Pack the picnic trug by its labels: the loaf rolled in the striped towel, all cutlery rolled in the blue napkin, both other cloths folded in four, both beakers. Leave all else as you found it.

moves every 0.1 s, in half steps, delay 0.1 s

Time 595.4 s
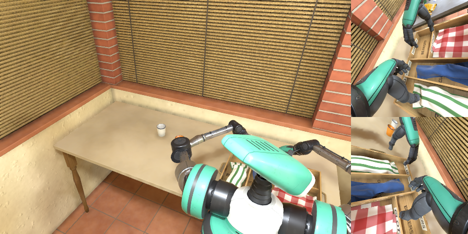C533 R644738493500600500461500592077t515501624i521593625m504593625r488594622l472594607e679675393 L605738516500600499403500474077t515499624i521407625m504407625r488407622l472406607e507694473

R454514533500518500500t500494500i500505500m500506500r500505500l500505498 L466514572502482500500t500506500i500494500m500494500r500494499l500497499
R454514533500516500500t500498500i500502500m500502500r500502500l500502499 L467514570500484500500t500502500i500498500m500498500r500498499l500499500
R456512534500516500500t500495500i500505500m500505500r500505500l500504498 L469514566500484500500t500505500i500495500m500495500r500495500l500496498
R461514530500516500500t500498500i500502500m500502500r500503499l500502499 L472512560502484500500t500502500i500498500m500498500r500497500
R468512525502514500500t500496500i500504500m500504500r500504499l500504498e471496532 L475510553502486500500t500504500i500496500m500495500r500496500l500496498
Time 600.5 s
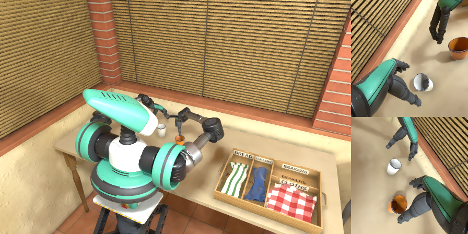C533 R505745584500600500483500598096t515491624i522603625m504603625r487604621l472602604e546674486 L471745621500600500413500451096t515509624i521397625m504397625r487396622l473400605e392696549

R504526499t500501500i499499500m500499500 L504524499500502500500r500501500
R504528499i499498500m500498500r500498500l500499501 L506526499t500498500i500501500r500502500
R504528499l500498501 L506528499l500501501
R504528499500502500500t500501500i500499500r500498500l500497502 L507528497t500498500l501500500
R504528499l500499501 L504528499t500499500i500501500m500501500l500502501
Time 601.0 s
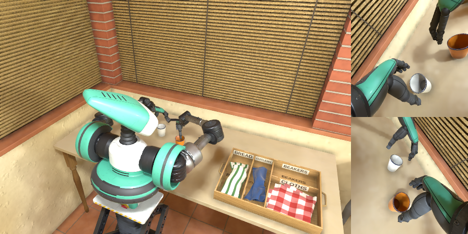C533 R506751583499600500483500599093t515493624i521601625m504601625r488602621l472600604e546677486 L472752621500600500413500451093t515507624i521399625m504399625r488399621l472398604e394698549

R502528498t500502500l500503499 L504528499m500502500r500501500
R500528500t500501500i500499500m500499500l500501500 L504528499i500501500
R500528500t500501500r500499500e493506507 L502528498t500499500i500501500r500502500
R500526500i500499500m500499500e493506505 L500528500m500501500r500501500
R502522500i500499500m500499500r500499500l500499500 L500526500i500501500r500501500l500501500
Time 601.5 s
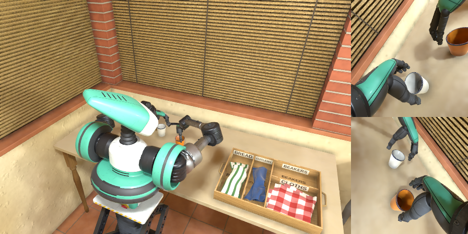C533 R507759583499600500484500599090t515495624i521599625m504600625r488600621l472600605e545681487 L473759620500600500413500451090t515506624i521401625m504400625r488400621l472400605e396702548

R500522498m500499500 L500520500
R500518498 L500518498
R500514500l499503499 L500512500l501502501
R500510500 L500510500l501501501
Ll501501501
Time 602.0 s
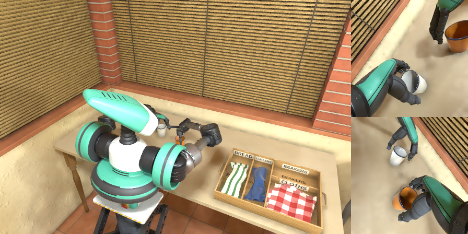C533 R507764583499600500484500599089t515495624i521598625m504599625r488600621l473596607e545683488 L473765620500600500413500451088t515505624i521402625m504401625r488401621l472402605e397704548

R500500500
Ll500499499
hold
hold
Ll499497499
